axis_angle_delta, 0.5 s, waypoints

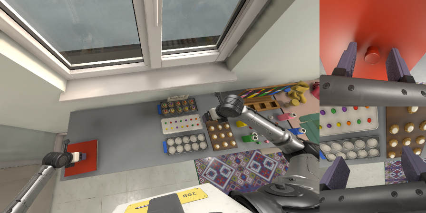R 320 -340 236, 0 0 -100, 0 -100 0, 94. L 272 512 50, 0 0 -100, -2 -100 0, 54. Head -12 69. Camera 215 -11 839, 35 -7 -93, -20 -98 0

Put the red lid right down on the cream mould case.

right position: 0.0 0.0 0.0; rotation: -0.07 -0.20 -0.98 0.1
left position: -1.0 2.0 7.3; rotation: 0.78 0.60 -0.19 0.1; gripper: 9.4
head: -0.1 0.0
